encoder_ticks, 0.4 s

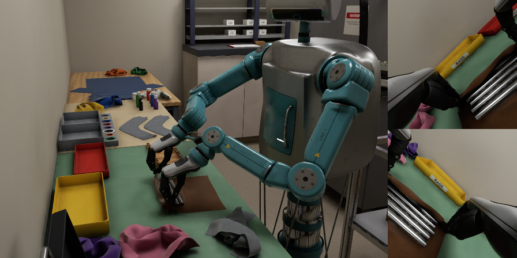R joints 59 32 -79 105 12 -76 78, 528 -106 45, 17 0 -99, 99 -1 17, 0, tips 13 44 123, 17 55 126, 4 52 125. L joints 35 20 -48 104 0 -78 50, 530 99 46, 17 0 -98, -98 1 -17, 0, tips 14 -38 126, 20 -49 125, 4 -48 126. Torso joints 339. Base. Camera 749 1102 589, -27 -91 -31, -96 28 0
2715,2407,1152,3245,2184,1184,2930,0,13,44,123,17,55,126,4,52,125,2450,2273,1504,3235,2048,1165,2622,0,14,-38,126,20,-49,125,4,-48,126,339,0,0,2048

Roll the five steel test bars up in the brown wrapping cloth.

2693,2420,1147,3291,2159,1157,2947,0,18,66,113,20,37,118,5,44,121,2417,2286,1499,3279,2028,1150,2634,0,16,-57,119,20,-39,121,4,-43,123,339,0,0,2048
